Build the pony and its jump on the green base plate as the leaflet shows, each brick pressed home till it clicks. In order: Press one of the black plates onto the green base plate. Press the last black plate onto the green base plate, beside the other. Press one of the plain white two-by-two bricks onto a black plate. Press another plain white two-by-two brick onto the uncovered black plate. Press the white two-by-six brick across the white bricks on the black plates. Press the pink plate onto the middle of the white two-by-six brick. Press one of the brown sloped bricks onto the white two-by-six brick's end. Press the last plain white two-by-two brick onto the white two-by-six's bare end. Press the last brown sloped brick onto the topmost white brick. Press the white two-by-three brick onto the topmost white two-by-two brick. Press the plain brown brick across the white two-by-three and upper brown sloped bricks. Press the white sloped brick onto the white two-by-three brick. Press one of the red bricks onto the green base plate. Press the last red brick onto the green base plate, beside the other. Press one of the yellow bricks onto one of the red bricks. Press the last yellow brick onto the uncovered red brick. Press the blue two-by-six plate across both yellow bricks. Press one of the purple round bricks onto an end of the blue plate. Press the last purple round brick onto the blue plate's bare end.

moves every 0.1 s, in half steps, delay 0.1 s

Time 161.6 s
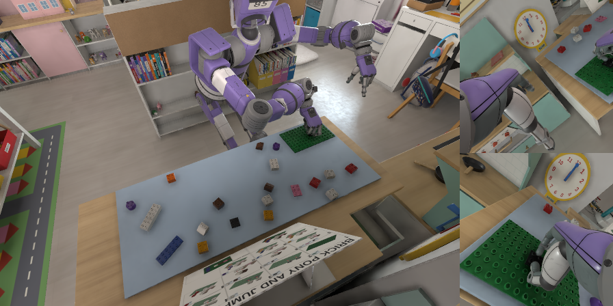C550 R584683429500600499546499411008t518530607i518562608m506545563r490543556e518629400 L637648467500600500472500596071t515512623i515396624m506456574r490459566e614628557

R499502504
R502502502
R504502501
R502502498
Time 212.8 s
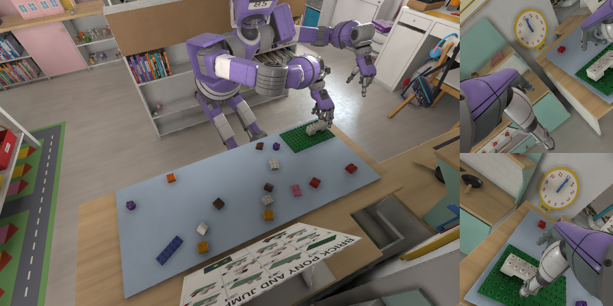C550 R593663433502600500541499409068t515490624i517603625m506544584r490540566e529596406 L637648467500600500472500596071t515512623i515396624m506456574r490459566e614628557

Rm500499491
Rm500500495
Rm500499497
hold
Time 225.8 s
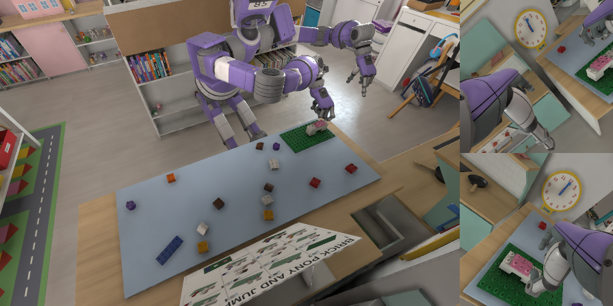C550 R592662433500600499546499411028t516517606i516577608m506544573r490540565e527600404 L637648467500600500472500596071t515512623i515396624m506456574r490459566e614628557

Ri500501500r500500501
Rt501498504i500504506m500500505
Rt504491512i501513514m499504522
Rt500481517i502522516m498528544
Rt497477512i504522509m498551543
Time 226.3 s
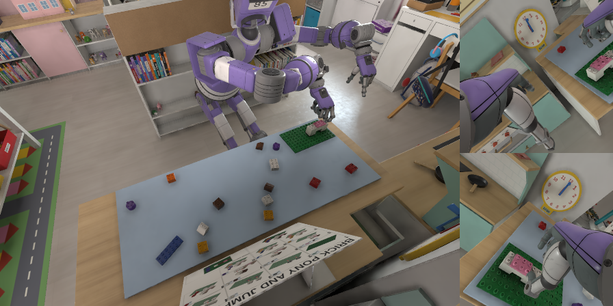C550 R592662433500600499546499411048t518507619i517592622m505549600r490540566e527601404 L637648467500600500472500596071t515512623i515396624m506456574r490459566e614628557

Rt498482504i506511503m499552526
Rt499490499i506505499m502536506
Rt500495499m502517500
hold
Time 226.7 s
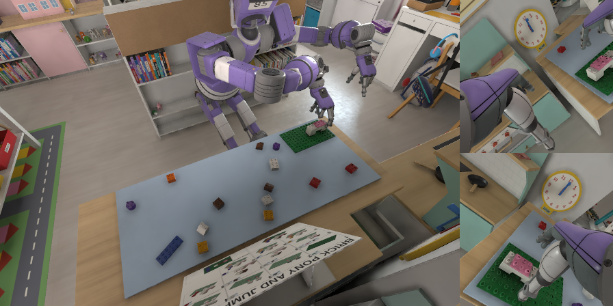C550 R592662433500600499546499411096t516489623i524605624m505604625r490540566e527601404 L637648467500600500472500596071t515512623i515396624m506456574r490459566e614628557

Ri500501500
hold
R500500498t500502500i500495501m500498500
R495490493500498500500t500507501i500487501m500492500
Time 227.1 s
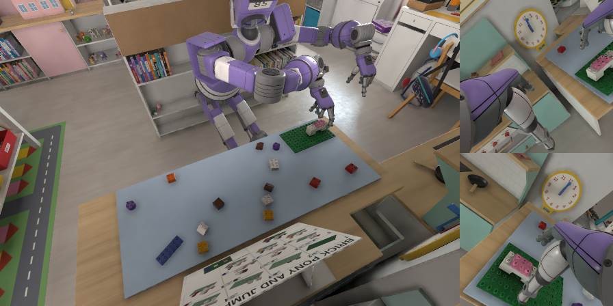C550 R592662433500600499546499411096t515488623i524605625m506606625r490540566e527601404 L637648467500600500472500596071t515512623i515396624m506456574r490459566e614628557

R486476484t500512501i500486501m500488500
R471480463500494500500t500515501i500488500m500488500
R454494444500488500500t500514500i500488500m500488500e433486451
R440506430500484500500t500513500i500489500m500488500
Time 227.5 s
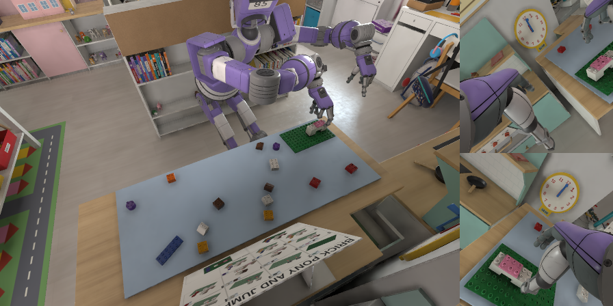C550 R586658426500600499550499413070t515504624i524587625m506591625r490540566e518598397 L637648467500600500472500596071t515512623i515396624m506456574r490459566e614628557

R435512423500482500500t500507500i500495500m500489500
R436516421500482500500t500506500i500497500m500495500
R434516419500482500500t500501500i500499500m501500500e383504457
R432516418502480500500t500505500i500496500m500499500r500500499e379500469
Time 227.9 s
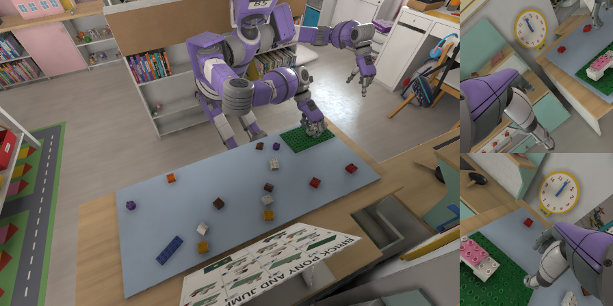C550 R572661409501600499561499421053t515513624i524580625m506582625r490540566e495599386 L637649467500600500472500596071t515512623i515396624m506456574r490459566e614628557

R434516419502478500500t500499500i500499500m500499500r499500500
R436514419500478500500t500504500i500498500m500497500r500500499
R436516421500480502500t500499500i500501500m500499500r500500501
R436516421500480502500m500499500e395510508
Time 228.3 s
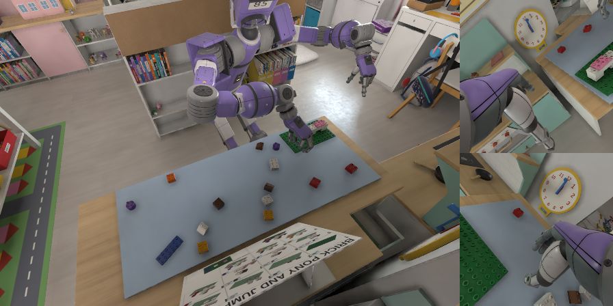C550 R557665391500600500573500432049t515515624i524578625m506580625r490540565e469601383 L637648467500600500472500596071t515512623i515396624m506456574r490459566e614628557

R434516419500480500500e399506514
R434514419500480500500e406508519
R434516419500480500500e420510522
R435514423500482500500e434504522
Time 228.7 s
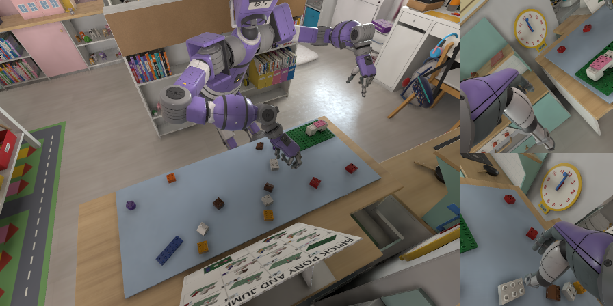C550 R543668374500600500583500444051t515514624i524579625m506580625r490540566e449603387 L637648467500600500472500596071t515512623i515396624m506456574r490459566e614628557

R437516425500484500500e448506520
R450516435500486500500
R458522447500490500500
R473526465500494500500
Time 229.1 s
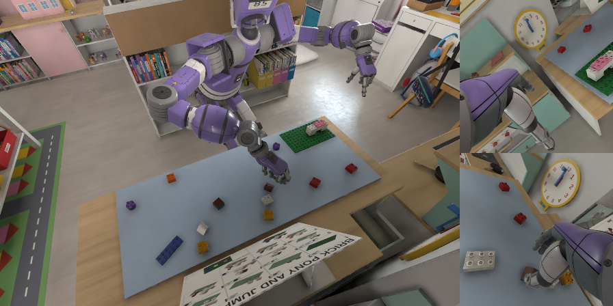C550 R531672359501600500588500453051t515514624i524579625m506580625r490540566e440604390 L637648467500600500472500596071t515512623i515396624m506456574r490459566e614628557

R486528486
R495522495
hold
hold
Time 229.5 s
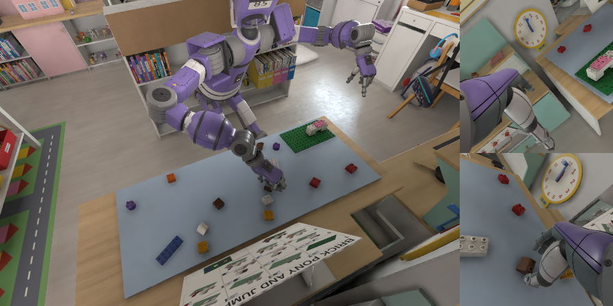C550 R530676357501600500589500454051t515514624i524579625m506580625r490540566e440606390 L637648467500600500472500596071t515512623i515396624m506456574r490459566e614628557

hold
R500516502t500504500i500495500m500496500
R500530502498502502500t500505500m500495500
R502528502i500495500m500495500
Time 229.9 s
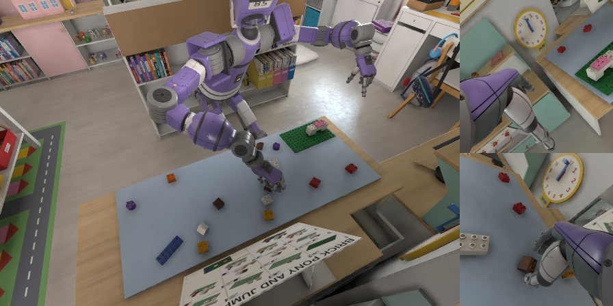C550 R529679357500600500588500453045t515516624i524576625m506577625r490540566e441607390 L637648467500600500472500596071t515512623i515396624m506456574r490459566e614628557

R502520502t500504500i500495500m500495500
R500512500t500504500i500495500m500495500
Rt500504500i500495500m500495500
Rt499504500i500495500m500495500
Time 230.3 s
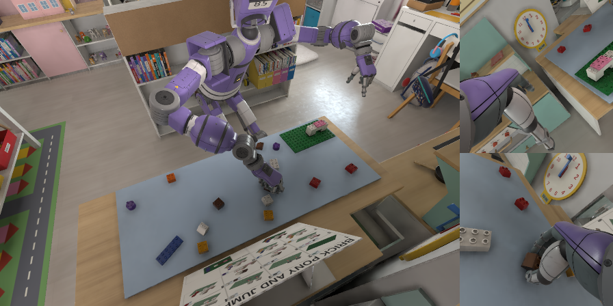C550 R530682358500600499588500453034t516521624i524570625m506570625r490540566e441607390 L637648467500600500472500596071t515512623i515396624m506456574r490459566e614628557

Rt499504500i500495500m500495500
Rt500504500i500494500m500495500
Rt500501500i500499500m500499500
Rt501513497i499494498m500495498r500500498
Rt502525492i498489496m500490495r500500497
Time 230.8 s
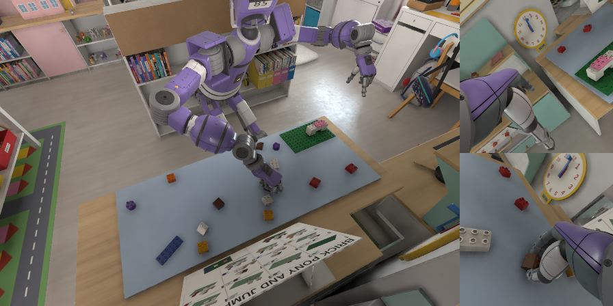C550 R530682358500600499588500453028t515523625i524566626m506567625r490540566e441607390 L637648467500600500472500596071t515512623i515396624m506456574r490459566e614628557

Rt503532489i498485495m499486494r500500497
Rr500500497
R500496500i498484495m499485494r500500497
R502478502500502500500r500500497
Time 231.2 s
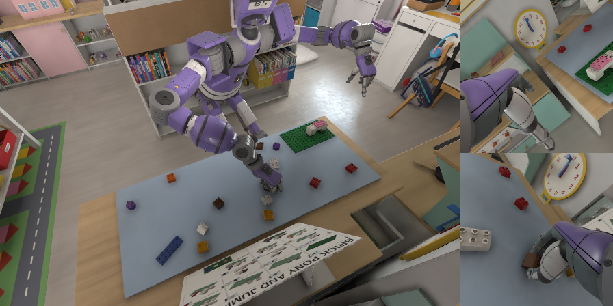C550 R530682358500600499588500453026t515525624i524566625m506566625r490540562e441607390 L637648467500600500472500596071t515512623i515396624m506456574r490459566e614628557

R507460507500504500500r500500497
R526456528500506500500e509480495
R549460550500510500500r500501497e528482488
R564470569502514500500e543488483
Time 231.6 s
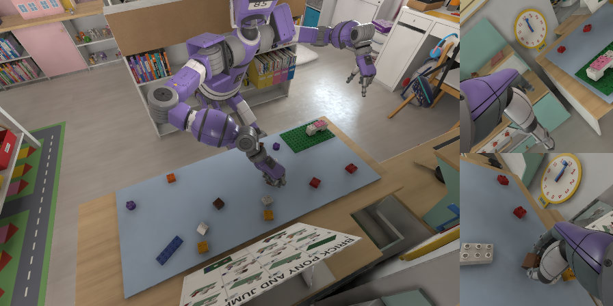C550 R535673364500600499586500449026t515525624i524565625m506566625r490540558e443604389 L637648467500600500472500596071t515512623i515396624m506456574r490459566e614628557

R569482576502516500500e558494479
R571486578500518500500r500501499e572492477
R573486578500518500500
R575486579500518500500
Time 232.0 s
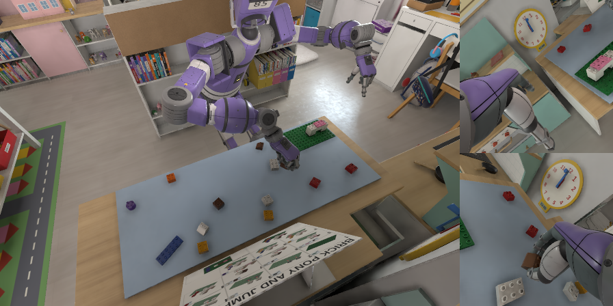C550 R550670380500600500578500438026t515525624i524565625m506566625r490542557e459603384 L637649467500600500472500596071t515512623i515396624m506456574r490459566e614628557

R572488580500520500500r500501499
R572488580502520500500e612492496
R574488581502520500500e619488505
R574486581500520500500e625492518
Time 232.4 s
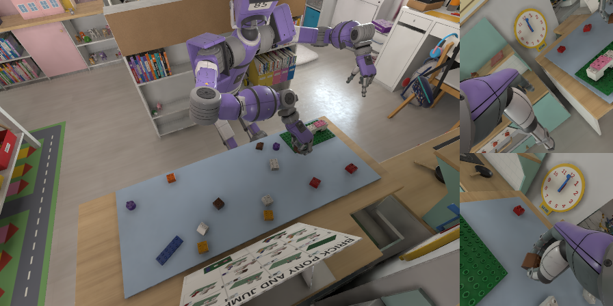C550 R566667398499600500568501427026t515525624i524565625m506566625r490543556e483602383 L637649467500600500472500596071t515512623i515396624m506456574r490459566e614628557

R572486580500520500500e621496527
R571488578500518500500e616496537
R572488580500518500500e614500546
R574486581500518500500e611500556
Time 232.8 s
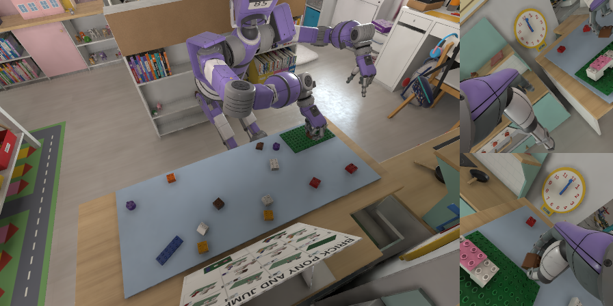C550 R582664415500600500557501418026t515525624i524565625m506566625r490543556e509601391 L637648467500600500472500596071t515512623i515396624m506456574r490459566e614627557

R571488578500518500500e601502563
R571488576500516498500e591500567
R566494571500514498500
R553506559500512500500
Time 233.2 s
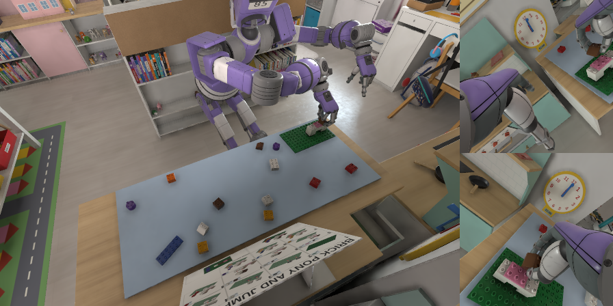C550 R598662432500600501546501411026t515525624i524565625m506566625r490543556e529601406 L637648467500600500472500596071t515512623i515396624m506456574r490459566e614628557

R541518545500508500500e545542548
R524528526500504498500e522556526
R507530509e508554511
R500518500
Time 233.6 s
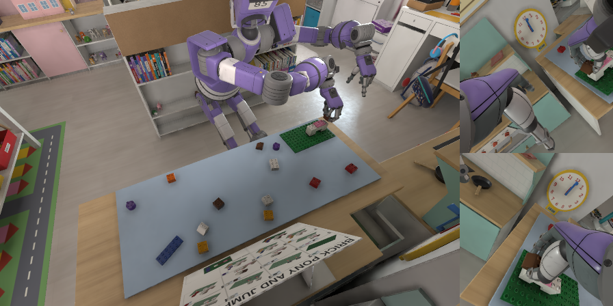C550 R603667438500600501542501409026t515525624i524565625m506566625r490543556e535611412 L637648467500600500472500596071t515512623i515396624m506456574r490459566e614628557

hold
hold
hold
R496502497498502502500
R494502499
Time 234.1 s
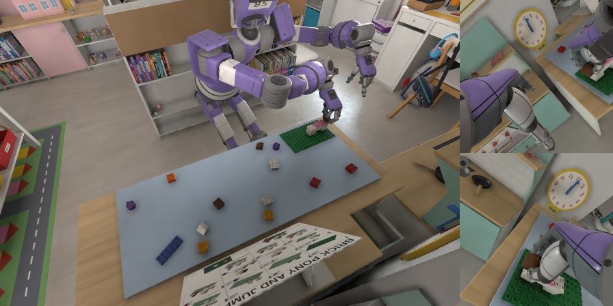C550 R603668438500600500542500409026t515525624i524565625m506566625r490543556e535612412 L637648467500600500472500596071t515512623i515396624m506456574r490459566e614628557

R496504499
R496506499500500502500
R498504498
hold
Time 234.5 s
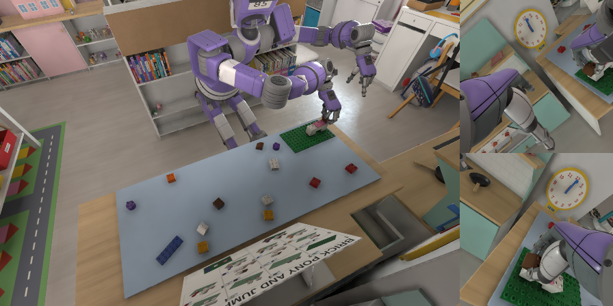C550 R602669438499600500542500409026t515525624i524565625m506566625r490543556e535613412 L637648467500600500472500596071t515512623i515396624m506456574r490459566e614628557

R501500496
hold
R500502500
R497502504
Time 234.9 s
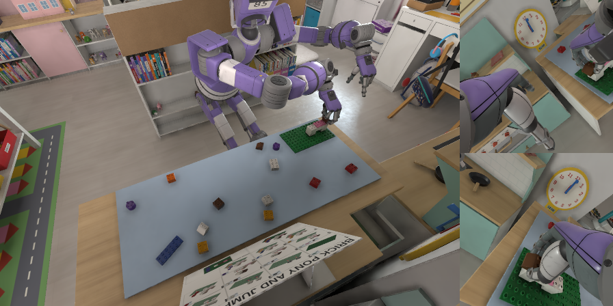C550 R602669438499600500541500409026t515525624i524565625m506566625r490543556e535613412 L637648467500600500472500596071t515512623i515396624m506456574r490459566e614628557

R497502506
R497500506
R500502502
R503504496
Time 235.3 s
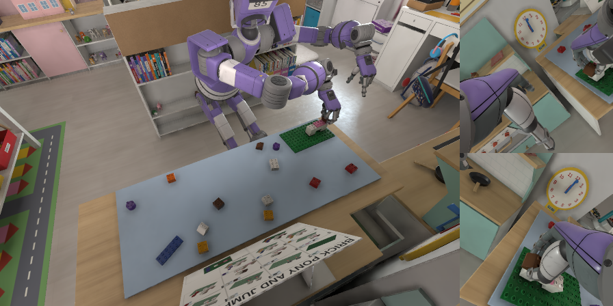C550 R602669438499600500541500409026t515525624i524565625m506566625r490543556e535613412 L637648467500600500472500596071t515512623i515396624m506456574r490459566e614628557

R503508496
R502512498
R500514498
R500512498
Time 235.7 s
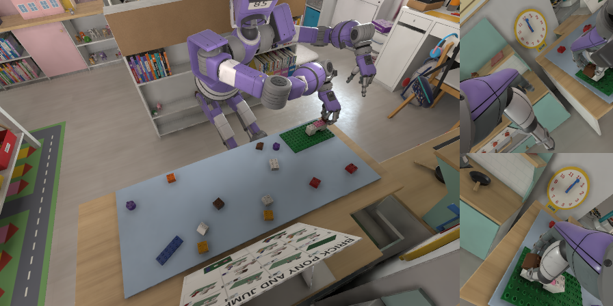C550 R602670438499600500542500409026t514525624i523565625m506565625r490543556e535614413 L637648467500600500472500596071t515512623i515396624m506456574r490459566e614628557

hold
hold
R500512498t504531489m500487495
R500514498
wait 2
R501506496502500500500
R499498494504498499500
R499496496
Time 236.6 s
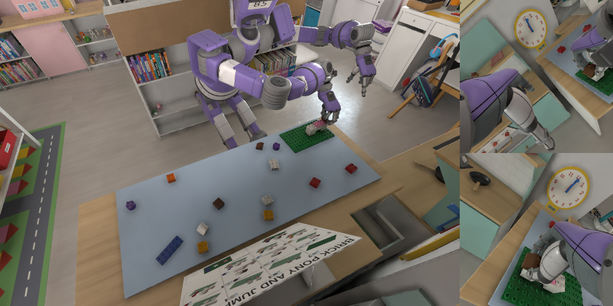C550 R602670438499600501542501409026t515525624i524565625m506565625r490543556e534614412 L637648467500600500472500596071t515512623i515396624m506456574r490459566e614628557

R499494496
R500494500
hold
hold
